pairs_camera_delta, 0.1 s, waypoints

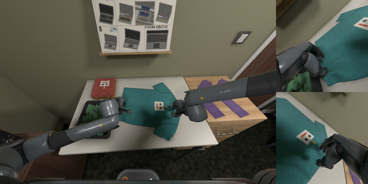R 243 126 659, 1 63 78, 6 -78 63, 36, tips 16 20 124, 26 73 124, 6 73 124, -15 73 121. L -104 112 681, 1 64 77, -7 77 -63, 36, tips 17 -21 124, 26 -73 125, 6 -73 125, -15 -73 121. Base. Head 0 49. Camera 642, 0 -66 -75

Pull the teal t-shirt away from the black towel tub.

R: position x=+9 y=-3 z=+14 rotation rx=+0.0 ry=-0.2 rz=+0.0 grip=+1 thumb thumb_x=+0 thumb_y=+0 thumb_z=-1 index index_x=+0 index_y=+0 index_z=+0 middle middle_x=+0 middle_y=+0 middle_z=+0 ring ring_x=+0 ring_y=+0 ring_z=+0 | L: position x=+0 y=+1 z=+9 rotation rx=-0.5 ry=-0.2 rz=+0.1 grip=+1 thumb thumb_x=+0 thumb_y=+0 thumb_z=+0 index index_x=+0 index_y=+0 index_z=+0 middle middle_x=+0 middle_y=+0 middle_z=+0 ring ring_x=+0 ring_y=+0 ring_z=+0 | base forward=+0 left=+0 turn_left=+0.0 | head pan=+0.6 tilt=+0.1
